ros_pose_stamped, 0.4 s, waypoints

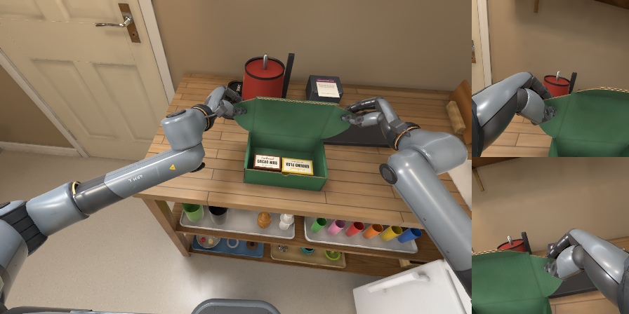R 595 -282 186, 51 63 -58, 86 -42 29, 0, tips 17 40 123, 24 54 125, 6 54 124, -13 40 62. L 627 2 179, 35 -73 -59, -93 -22 -28, 0, tips 17 -38 123, 24 -52 124, 6 -52 123, -13 -40 62. Base. Head 2 52. Camera 126 2 591, 61 2 -79, 3 -100 0
right_pose: {position: {x: 0.5948, y: -0.2824, z: 0.1865}, orientation: {x: -0.720, y: -0.523, z: -0.441, w: 0.120}}
right_gripper: {position: 0.0000}
right_thumb: {thumb_x: 0.0167, thumb_y: 0.0397, thumb_z: 0.1230}
right_index: {index_x: 0.0241, index_y: 0.0535, index_z: 0.1248}
right_middle: {middle_x: 0.0056, middle_y: 0.0541, middle_z: 0.1240}
right_ring: {ring_x: -0.0132, ring_y: 0.0403, ring_z: 0.0624}
left_pose: {position: {x: 0.6265, y: 0.0018, z: 0.1785}, orientation: {x: 0.658, y: -0.603, z: 0.418, w: 0.168}}
left_gripper: {position: 0.0000}
left_thumb: {thumb_x: 0.0166, thumb_y: -0.0376, thumb_z: 0.1227}
left_index: {index_x: 0.0239, index_y: -0.0517, index_z: 0.1243}
left_middle: {middle_x: 0.0056, middle_y: -0.0520, middle_z: 0.1231}
left_ring: {ring_x: -0.0132, ring_y: -0.0401, ring_z: 0.0623}
base: {forward: 0.0000, left: 0.0000, turn_left: 0.000}
head: {pan: 0.034, tilt: 0.909}

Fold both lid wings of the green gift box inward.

right_pose: {position: {x: 0.5860, y: -0.2817, z: 0.1862}, orientation: {x: -0.777, y: -0.433, z: -0.452, w: 0.067}}
right_thumb: {thumb_x: 0.0207, thumb_y: 0.0656, thumb_z: 0.1107}
right_index: {index_x: 0.0232, index_y: 0.0386, index_z: 0.1183}
right_middle: {middle_x: 0.0056, middle_y: 0.0429, middle_z: 0.1176}
right_ring: {ring_x: -0.0132, ring_y: 0.0409, ring_z: 0.0584}
left_pose: {position: {x: 0.6173, y: 0.0006, z: 0.1778}, orientation: {x: 0.724, y: -0.521, z: 0.436, w: 0.116}}
left_thumb: {thumb_x: 0.0199, thumb_y: -0.0625, thumb_z: 0.1114}
left_index: {index_x: 0.0229, index_y: -0.0362, index_z: 0.1175}
left_middle: {middle_x: 0.0056, middle_y: -0.0416, middle_z: 0.1173}
left_ring: {ring_x: -0.0132, ring_y: -0.0406, ring_z: 0.0584}
